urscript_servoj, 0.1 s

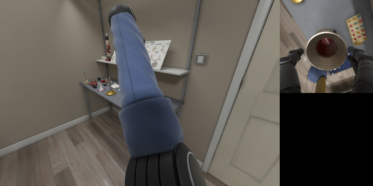R joints 146 35 102 62 65 61 -50, 460 -1039 1026, 0 0 -100, -84 -55 0, 143, tips 0 -84 177, 15 83 178, -15 82 178. Torso joints 431. Base. Head -72 22. Camera 82 -97 1284, 28 -88 -39, -95 -31 0
servoj([2.5546, 0.6168, 1.7884, 1.0813, 1.1297, 1.0619, -0.8739])
rq_move(15)
set_thumb([0.000, -0.084, 0.177])
set_index([0.015, 0.083, 0.178])
set_middle([-0.015, 0.082, 0.178])
set_torso([0.431])
set_base([0.000, 0.000, 0.0000])
set_head([-1.2595, 0.3897])

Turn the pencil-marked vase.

servoj([2.5365, 0.6126, 1.7798, 1.0983, 1.1272, 1.0336, -0.8867])
set_thumb([0.000, -0.083, 0.177])
set_middle([-0.015, 0.083, 0.178])
set_base([0.000, 0.000, 0.0002])
set_head([-1.2579, 0.3901])
